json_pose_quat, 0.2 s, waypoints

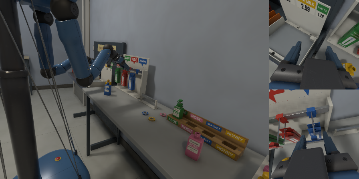R 598 -58 264, 77 -10 -63, -13 -99 0, 51. L 538 339 201, 79 21 -57, 26 -97 0, 74. Base. Camera -146 -933 421, 68 68 -28, 73 -68 10
{"right": {"position": [0.598, -0.058, 0.264], "rotation": [0.028, 0.900, -0.060, 0.431], "gripper": 0.051}, "left": {"position": [0.538, 0.339, 0.201], "rotation": [0.061, -0.879, -0.116, -0.458], "gripper": 0.074}, "base": [0.000, 0.000, 0.000]}

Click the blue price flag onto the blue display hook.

{"right": {"position": [0.599, -0.058, 0.252], "rotation": [0.028, 0.903, -0.059, 0.426], "gripper": 0.041}, "left": {"position": [0.539, 0.339, 0.200]}}
